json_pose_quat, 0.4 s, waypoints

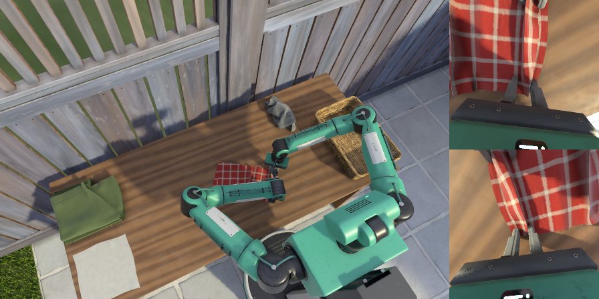R 504 -58 815, -12 10 -99, 65 76 0, 18. L 390 21 815, 11 -8 -99, -64 -77 -1, 25. Base. Camera 75 438 2326, 39 -19 -90, -43 -90 1
{"right": {"position": [0.504, -0.058, 0.815], "rotation": [0.073, -0.343, -0.936, -0.026], "gripper": 0.018}, "left": {"position": [0.390, 0.021, 0.815], "rotation": [0.017, 0.938, -0.339, 0.066], "gripper": 0.025}, "base": [0.000, 0.000, 0.000]}

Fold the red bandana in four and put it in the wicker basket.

{"right": {"position": [0.501, -0.062, 0.812], "rotation": [0.071, -0.342, -0.937, -0.026], "gripper": 0.010}, "left": {"position": [0.384, 0.016, 0.812], "rotation": [0.021, 0.939, -0.339, 0.060], "gripper": 0.012}}
